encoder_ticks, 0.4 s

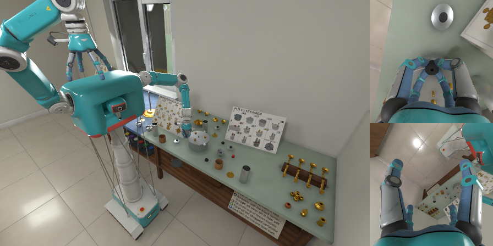R joints 150 55 -107 68 143 -115 -46, 364 -210 787, 0 0 -100, 0 100 0, 126, tips 0 -73 123, 72 0 123, 0 72 123, -72 0 123. L joints 35 75 -73 109 -115 57 -148, 324 411 111, 0 0 -100, -96 27 0, 19, tips 0 17 122, 16 0 123, 0 -15 123, -17 0 122. Torso joints 600. Base. Camera 1002 -485 970, -51 66 -55, 79 61 0
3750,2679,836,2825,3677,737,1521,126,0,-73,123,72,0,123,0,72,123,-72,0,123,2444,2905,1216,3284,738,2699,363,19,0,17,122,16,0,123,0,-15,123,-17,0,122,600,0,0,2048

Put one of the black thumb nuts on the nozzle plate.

3750,2679,836,2824,3677,736,1521,126,0,-73,123,72,0,123,0,72,123,-72,0,123,2444,2901,1215,3281,736,2697,363,26,0,22,123,20,0,123,0,-19,123,-21,0,123,600,0,0,2048
